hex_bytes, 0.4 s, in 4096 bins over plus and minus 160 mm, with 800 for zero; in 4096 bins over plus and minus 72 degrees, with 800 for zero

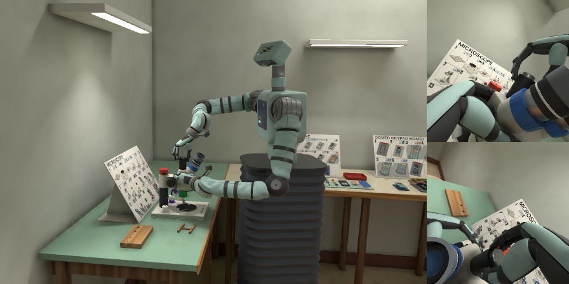R -136 373 1630, 0 100 0, -93 0 -37, 31, tips 13 15 105, 21 57 106, 5 59 105. L -116 442 1605, -1 13 99, 99 12 -1, 72, tips 13 4 105, 20 -82 106, 5 -79 107. Base. Camera 631, 0 17 98, 100 -2 0

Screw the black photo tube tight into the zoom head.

7FB7F98077F7802A2ADE982B97A77E7E175B7B97F87507BC7FE7FF7FB8008008004B280C7FF801800800800800800800800800800
